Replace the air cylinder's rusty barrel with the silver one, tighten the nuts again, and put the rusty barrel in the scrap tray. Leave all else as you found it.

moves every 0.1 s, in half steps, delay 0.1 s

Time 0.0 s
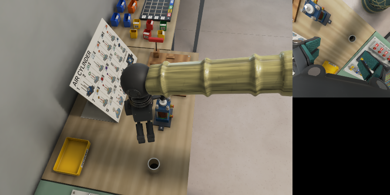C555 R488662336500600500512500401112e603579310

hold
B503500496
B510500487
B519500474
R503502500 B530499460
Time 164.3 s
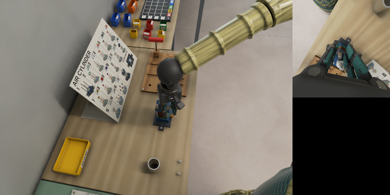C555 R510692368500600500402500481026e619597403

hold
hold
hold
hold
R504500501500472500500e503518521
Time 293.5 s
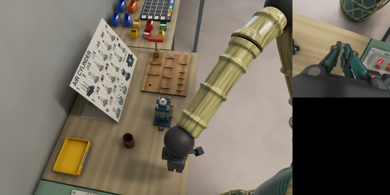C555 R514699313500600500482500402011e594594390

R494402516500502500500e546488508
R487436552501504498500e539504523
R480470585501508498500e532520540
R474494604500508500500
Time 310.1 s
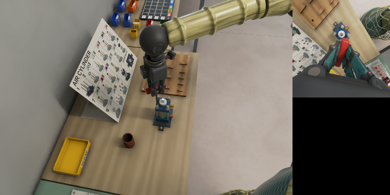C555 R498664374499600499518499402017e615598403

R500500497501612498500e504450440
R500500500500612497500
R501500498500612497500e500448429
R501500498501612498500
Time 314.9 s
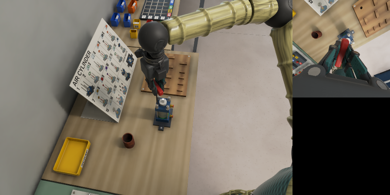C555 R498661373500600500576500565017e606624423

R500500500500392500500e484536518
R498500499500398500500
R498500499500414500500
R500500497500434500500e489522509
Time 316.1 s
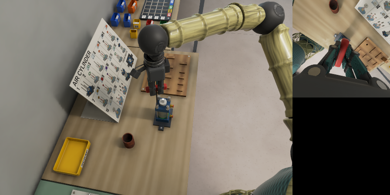C555 R498664373500600499482501598017e603633427

hold
hold
R497504500
R497498500
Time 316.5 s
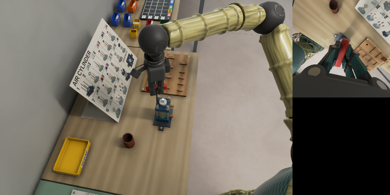C555 R498664373500600499482501598017e602633427

hold
R500500500502500501500
R500500500
R499500502
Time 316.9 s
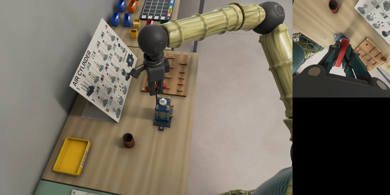C555 R498664374500600500482500598017e603633427

R498502499
R500504497
R500506497
R501504498
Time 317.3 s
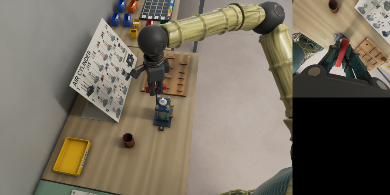C555 R498664373500600500482500598017e602633427

hold
hold
hold
R500500500500532500500
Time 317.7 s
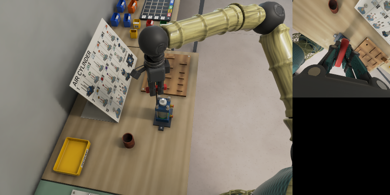C555 R498664373500600500482500598017e603633427

R501500498500566500500e508484494
R501500498500588500500
R500500500500600500500e512472486
R500500500500606497500
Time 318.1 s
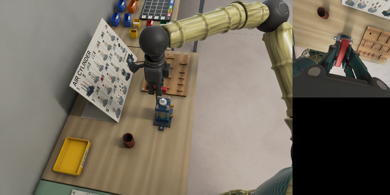C555 R498664374499600500541500591017e605628425

R501500498500608497500e513466482
R501500498501608498500
R503500500500608500500e514464480
R501500498498608499500
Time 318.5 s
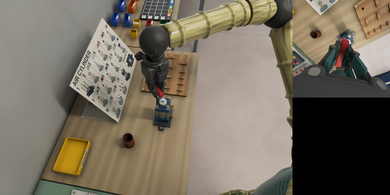C555 R498664374499600500594501534017e609620421

R501500498498608499500e512462476
R501500498500608497500
R503500497500610497500e512460471
R501500498498612499500
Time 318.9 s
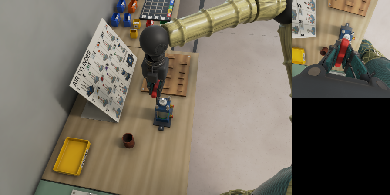C555 R499665374499600500589501455017e612612416

R500500497498612499500e510456464
R500500497500612497500
R500500497501614498500e509452455
R500500497501614498500
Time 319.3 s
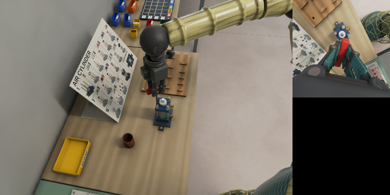C555 R499665374499600500526500403017e615602407

R501500498500614497500e506452447
R500500497500618497500
R500500497501618498500e503446434
R500500497501618498500
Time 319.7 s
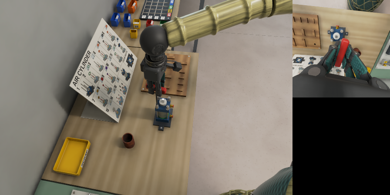C555 R499665374499600500443499418017e617591394

R501500498500618497500e497446424
R501500498500618497500
R500500497500618497500e490450407
R500500497501618496500e485454403
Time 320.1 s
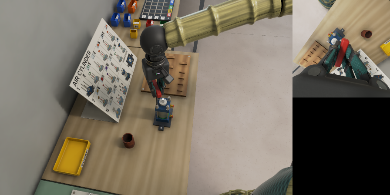C555 R499665374499600499400499492017e616579377

R500500497501618496500
R500500497503618497500e476460393
R500500497503618497500
R501500498501618496500e465472384
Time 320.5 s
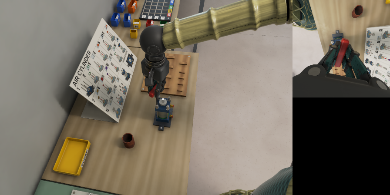C555 R498665374499600499431500572017e612571355

R501500498501606496500
R501500498503586497500e466488408
R501500498503552497500
R501500498501520496500
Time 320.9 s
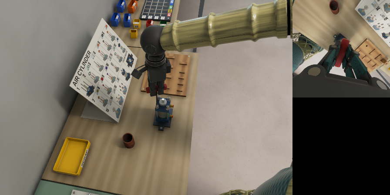C555 R498665374498600500487500599017e607568337

hold
hold
R501490498503494497500
R501482498501486496500
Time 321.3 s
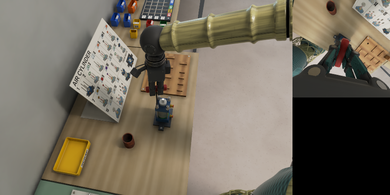C555 R498664374499600500488500599017e606568336

R501482498500462497500e516502537
R501490498500434500500e527506567
R502496501500408500500e531514593
R500498500499390502500
